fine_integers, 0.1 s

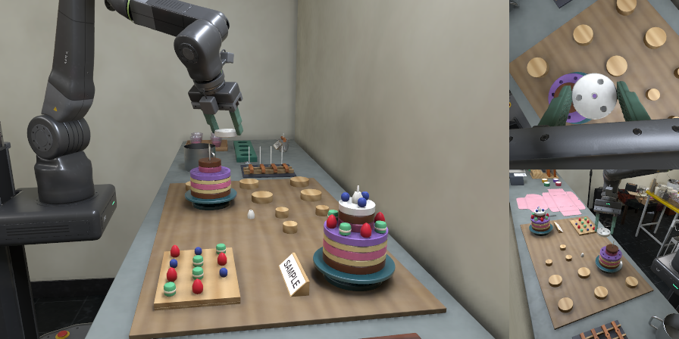R 505 -187 212, 30 44 -85, 83 -55 1, 57. Base. Camera 423 -1140 357, 15 96 -25, 99 -16 0
50522,-18651,21246,-24658,-13245,-7056,5695,0,0,0

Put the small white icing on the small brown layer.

47281,-16330,21063,-24622,-13240,-6998,4712,6,22,0
